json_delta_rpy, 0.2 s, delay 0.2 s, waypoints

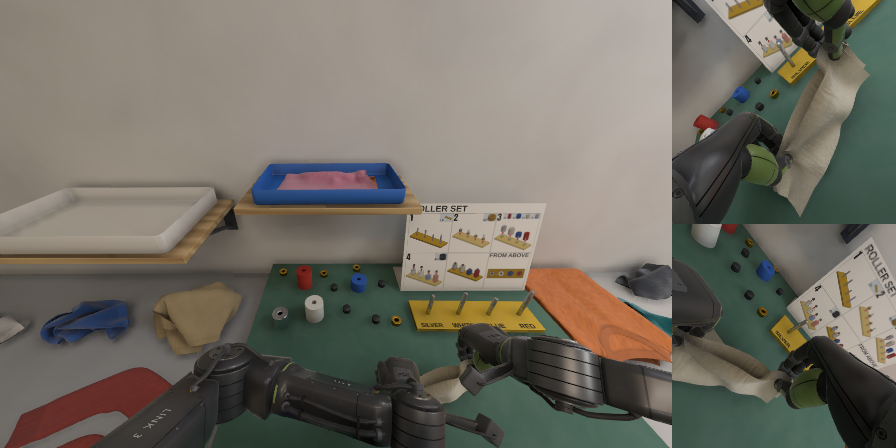R 369 -280 107, 1 -14 -99, 99 14 -1, 0, tips 17 44 122, 21 58 126, 4 53 125, -13 49 122, -28 51 109. L 337 -136 47, 3 0 -100, -99 16 -3, 0, tips 16 -46 121, 20 -60 125, 4 -58 126, -13 -54 122, -28 -54 109. Base. Head 0 32. Camera 111 -1 612, 85 0 -52, 0 -100 0

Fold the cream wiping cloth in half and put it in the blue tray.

{"right": {"position": {"x": 3.5, "y": 0.5, "z": 4.7}, "rotation": {"roll": 1.3, "pitch": 0.0, "yaw": 1.2}, "thumb": {"thumb_x": 4.4, "thumb_y": 36.0, "thumb_z": -23.0}, "index": {"index_x": -1.0, "index_y": -26.8, "index_z": -12.8}, "middle": {"middle_x": 0.5, "middle_y": -11.2, "middle_z": -6.2}, "ring": {"ring_x": 0.0, "ring_y": -0.1, "ring_z": 0.0}, "little": {"little_x": 0.2, "little_y": 1.4, "little_z": 0.0}}, "left": {"position": {"x": 5.1, "y": 4.2, "z": 12.9}, "thumb": {"thumb_x": 4.5, "thumb_y": -32.0, "thumb_z": -20.2}, "index": {"index_x": -0.2, "index_y": 25.0, "index_z": -11.5}, "middle": {"middle_x": 1.0, "middle_y": 13.8, "middle_z": -6.3}, "ring": {"ring_x": 0.4, "ring_y": 0.9, "ring_z": -0.2}, "little": {"little_x": 0.1, "little_y": -0.8, "little_z": 0.0}}, "base": {"forward": 0.0, "left": -0.3, "turn_left": 0.0}, "head": {"pan": 0.2, "tilt": 0.0}}
